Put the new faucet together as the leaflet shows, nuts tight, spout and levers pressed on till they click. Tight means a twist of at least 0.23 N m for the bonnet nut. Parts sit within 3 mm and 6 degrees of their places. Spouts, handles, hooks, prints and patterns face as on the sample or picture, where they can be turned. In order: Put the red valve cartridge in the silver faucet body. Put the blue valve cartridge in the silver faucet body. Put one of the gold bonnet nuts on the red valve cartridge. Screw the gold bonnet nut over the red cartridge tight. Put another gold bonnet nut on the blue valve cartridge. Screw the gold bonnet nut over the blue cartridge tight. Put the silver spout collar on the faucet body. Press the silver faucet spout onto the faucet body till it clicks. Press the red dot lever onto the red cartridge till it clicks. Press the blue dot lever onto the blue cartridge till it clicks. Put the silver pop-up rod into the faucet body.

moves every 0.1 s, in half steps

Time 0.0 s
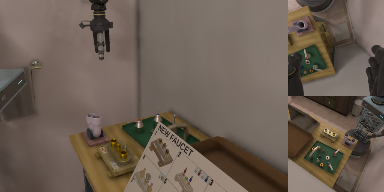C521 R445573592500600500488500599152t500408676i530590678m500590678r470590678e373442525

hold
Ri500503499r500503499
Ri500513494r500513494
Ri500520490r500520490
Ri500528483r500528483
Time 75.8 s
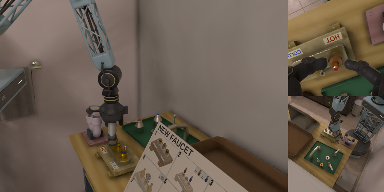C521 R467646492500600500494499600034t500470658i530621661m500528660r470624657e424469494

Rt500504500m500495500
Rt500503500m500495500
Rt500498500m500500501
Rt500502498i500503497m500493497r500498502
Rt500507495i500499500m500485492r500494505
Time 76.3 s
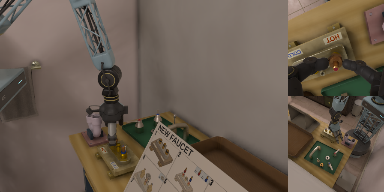C521 R467646492500600501494499600028t500473658i530620661m500524660r470624658e424469494

Rt500512494i500496504m500479489r500493506
Ri500494505m500480489r500492506
R500500500500504500500t500513494i500494504m500478489r500492506
R500500500500536500500i500494504r500492506
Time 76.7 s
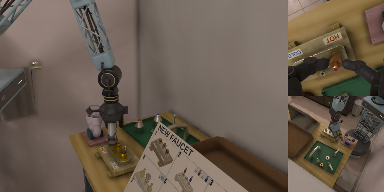C521 R467646492500600500497500600027t500473658i530612668m500524660r470614665e424469494

R500500500500572500500i500495504r500492505
R500500500500592500500i500493504r500492505e501504549
R500500500500596500500r500492505
R500502500498598500500m500478488r500492505
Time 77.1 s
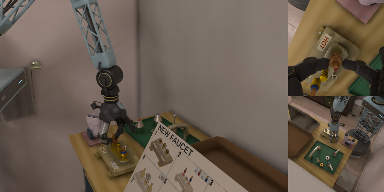C521 R467645492500600500558499581027t500473658i530604672m500524661r470605671e424469502

R500502498498598502500i500495502r500492505
R500502498500596502500i500495503r500492504
R500502498500594500500i500495503
R500502498500580500500i500495502
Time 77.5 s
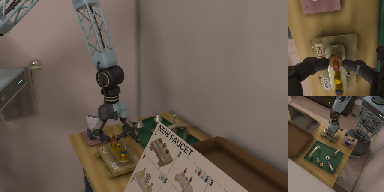C521 R467645492500600501597500526027t500473658i530599675m500524660r470596676e424470511

R500502500498562500500i500498501r500498501
R498502500500552500500
R498502500500548500500i500498500
R498502500500548500500i500498500e500510533
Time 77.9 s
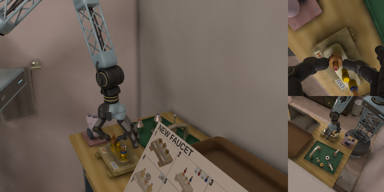C521 R467645492500600501599500488027t500473658i530596676m500524660r470595676e424471517

R498502500498548500500
R498502500498550500500
R498502500500548502500
R498502500500532500500
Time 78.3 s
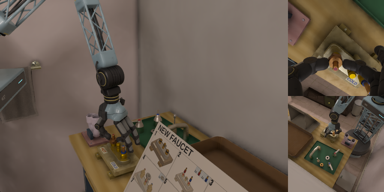C521 R467645492500600500591500458027t500473658i530595676m500524660r470595676e424474524

R498502500500512500500
hold
hold
R498500500t500508496m500487494
Rt500501500m500499500
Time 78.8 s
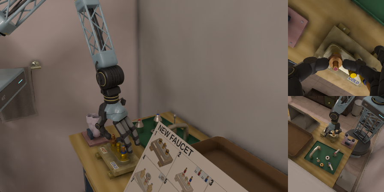C521 R467645492500600500588500453027t500473658i530595676m500524660r470595676e423474524

R498500500500494500500t500499500m500501500
R498502500500482500500
R498502500500446500500t500498500m500501500
R500500500500410500500t500497500m500501500
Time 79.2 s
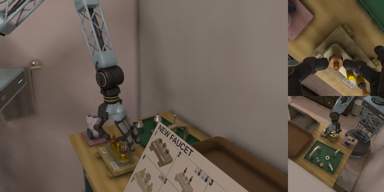C521 R467646492500600500598500478030t500472658i530595676m500525661r470595676e424473522

R500498500500388500500t500495500m500505500
R500498500500380500500t500496500e501486441
R500500498500378500500t500498500i500513493m500503500r500513493
R500500498502382500500i500520489r500517491
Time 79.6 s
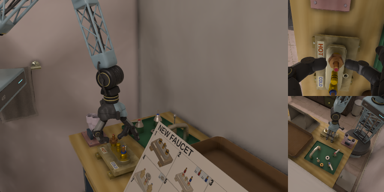C521 R467646492500600500581500559037t500468658i530602673m500529661r470601674e424470509

R502498498502418500500t500501500r500521487e501494461
R500498500500464500500i500514490r500516489
Ri500511491r500512490
Ri500509493r500508493
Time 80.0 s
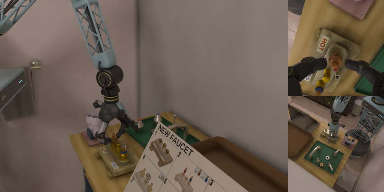C521 R467645492500600500562500578037t500469658i530620660m500529661r470620661e424469505

hold
Ri500502498r500503497
Rt500503500m500496499
Rt500505500i500501499m500494499
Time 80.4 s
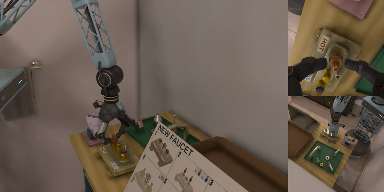C521 R467645492500600500563500578034t500470658i530624658m500527660r470624657e424469505

hold
Rm500495500
Rt500503500m500495500
Rm500500501
Rt500503500m500501500
Rt500500499i500499501m500497498
Rt500504497i500495504m500488494r500498502
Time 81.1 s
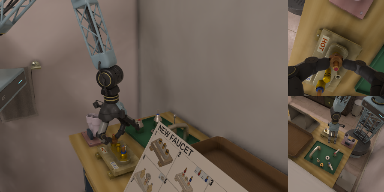C521 R467645492500600500563500578025t500475658i530625657m500523660r470624657e424469505

Rt500509495i500493506m500480491r500495504
R500500500500506500500t500511494i500493506m500478489r500492506
R500500498500518500500t500512494i500492506r500492506
R500500498500528500500t500513494i500492506r500492506
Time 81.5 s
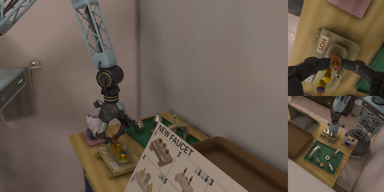C521 R467645492500600500566500575024t500475658i530617663m500522660r470617662e424469506

R500502498500532500500i500492506r500492505
R500502498500532500500i500492505m500478488r500492505
R500502500500524500500i500492505r500492505
R500500500500492500500i500492505
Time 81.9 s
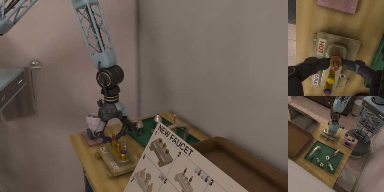C521 R467645492500600500579500562024t500475658i530608670m500522660r470609667e424470508

Rt500513493i500492505r500495503
Rr500495503
Ri500497501r500495503
Rr500495503
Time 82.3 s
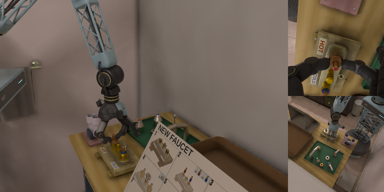C521 R467645492500600500575500566023t500475658i530599675m500522660r470602672e424470507

Rt500508496m500486494r500498501
Rt500501499i500501500m500497499r500502499
R500498498t500499500m500501500r500503498
R500496498r500503498
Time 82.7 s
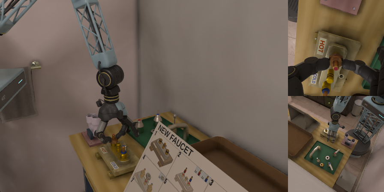C521 R467645492500600500575500566024t500475658i530600674m500523661r470602672e424469507

R500492500t500498500m500501500
R500480500t500498500m500501500
R503460504t500495500i500506497m500504500r500506497
R508434509500498498500t500493500i500514491m500508500r500510494
